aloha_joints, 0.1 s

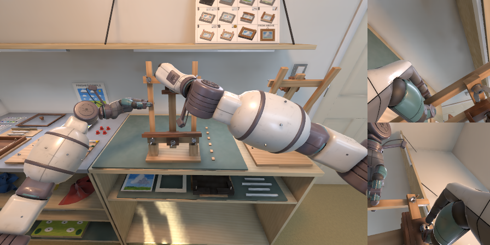R joints 104 35 -68 116 -2 -49 25, 828 51 1247, 96 1 -27, 16 78 61, 5, tips 20 39 153, 24 76 155, 9 54 93. L joints 70 33 -16 90 92 -54 61, 869 160 1122, 0 -100 0, -96 0 26, 1, tips 22 -43 153, 24 -73 155, 9 -56 78. Torso joints 415. Base. Head 0 30. Camera 234 0 1392, 87 0 -50, 0 -100 0
[1.216, 0.579, -0.282, 1.570, 1.600, -0.948, 1.065, 0.01, 0.022, -0.043, 0.153, 0.024, -0.073, 0.155, 0.009, -0.056, 0.078, 1.816, 0.610, -1.182, 2.027, -0.031, -0.851, 0.444, 0.05, 0.020, 0.039, 0.153, 0.024, 0.076, 0.155, 0.009, 0.054, 0.093, 0.415, 0.000, 0.000, 0.000, 0.001, 0.525]

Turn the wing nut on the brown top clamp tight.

[1.214, 0.579, -0.281, 1.570, 1.601, -0.948, 1.062, 0.00, 0.025, -0.065, 0.145, 0.028, -0.049, 0.145, 0.009, -0.056, 0.078, 1.643, 0.522, -1.055, 2.030, -0.293, -0.941, 0.662, 0.03, 0.023, 0.040, 0.153, 0.024, 0.076, 0.156, 0.009, 0.054, 0.093, 0.416, 0.000, 0.000, 0.000, 0.001, 0.525]
